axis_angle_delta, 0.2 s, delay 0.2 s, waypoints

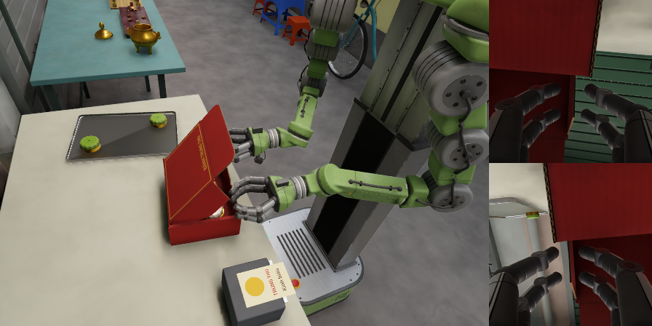R 432 -116 121, 98 -17 -11, 18 98 7, 24, tips 18 -21 146, 18 19 147, -18 19 146, -18 -19 146. L 461 100 124, 99 -12 -11, 11 99 -7, 29, tips 18 24 146, 18 -20 146, -18 -21 146, -18 22 146. Base. Camera 674 520 722, -33 -64 -69, -92 38 9

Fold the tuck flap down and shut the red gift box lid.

right position: -1.9 -4.6 4.0; rotation: -0.52 0.09 -0.85 13.7; gripper: 2.3; thumb: 0.0 0.2 0.0; index: 0.0 0.1 0.0; middle: 0.0 0.1 0.0; ring: 0.0 0.0 0.1
left position: -3.4 -2.9 6.0; rotation: 0.89 0.27 -0.38 13.5; gripper: 2.8; thumb: 0.0 -0.2 0.1; index: 0.0 -0.1 0.0; middle: 0.0 -0.1 0.0; ring: 0.0 0.1 0.0
base: 0.0 0.0 0.0
